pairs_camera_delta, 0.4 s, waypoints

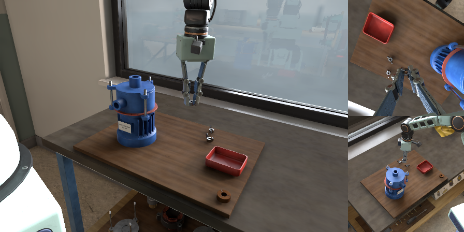R 53 -54 742, -3 90 43, -98 7 -21, 16. Base. Camera 423, 4 -90 -42

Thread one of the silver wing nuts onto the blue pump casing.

position x=-29 y=-64 z=-28 rotation rx=+1.8 ry=-48.0 rz=-22.9 grip=-8 | base forward=+0 left=+0 turn_left=+0.0
